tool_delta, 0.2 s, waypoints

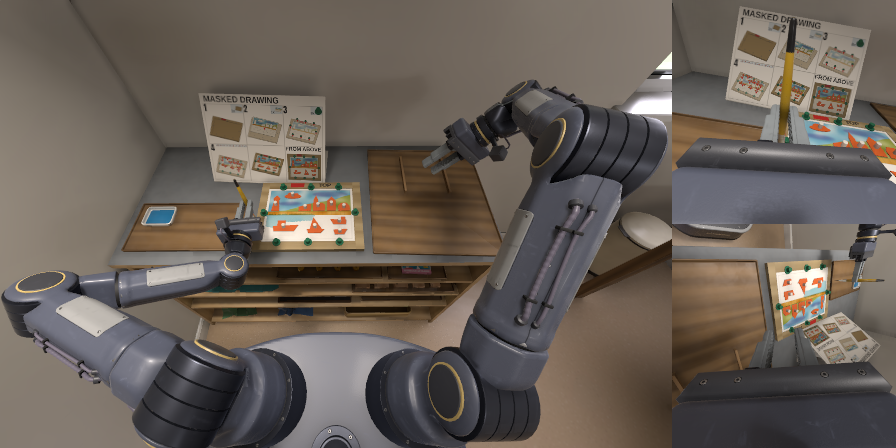R 246 496 515, -64 77 -1, -77 -64 -1, 28. L -261 626 489, -7 12 99, 100 -6 7, 11. Base. Head 0 56. Camera 767, 0 83 56, 100 0 0

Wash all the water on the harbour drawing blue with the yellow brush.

R500500500 L486530496494500500489 B500500500 E500500
